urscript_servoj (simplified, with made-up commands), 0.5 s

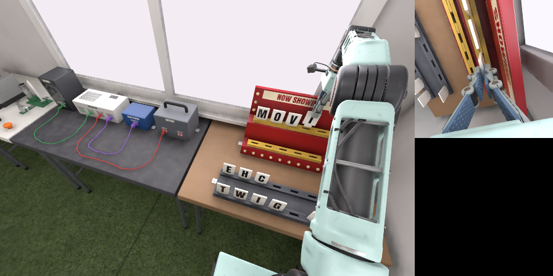R joints 0 56 -16 44 13 81 -101, 693 -67 267, 0 0 -100, 100 0 0, 5. Torso joints 355. Base. Camera -5 161 750, 64 22 -74, 32 -95 0
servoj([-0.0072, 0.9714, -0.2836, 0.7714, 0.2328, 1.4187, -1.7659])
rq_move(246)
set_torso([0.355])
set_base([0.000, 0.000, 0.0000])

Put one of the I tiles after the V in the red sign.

servoj([-0.0081, 0.9756, -0.2819, 0.7797, 0.2325, 1.4044, -1.7661])
rq_move(255)
